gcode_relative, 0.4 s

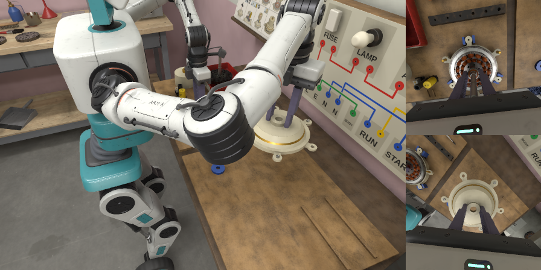R 423 -348 239, 0 1 -100, 54 -84 0, 39. L 325 -8 89, 0 -1 -100, -2 -100 1, 34. Base. Camera 68 -761 649, 25 70 -67, 94 -35 -2

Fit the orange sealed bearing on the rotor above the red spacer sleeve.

T1 G91 G1 X0.0 Y0.0 Z0.0 A0.0 B0.0 C0.0 S28.9
T2 G91 G1 X0.8 Y-0.4 Z-4.3 A0.0 B0.0 C0.0 S0.3
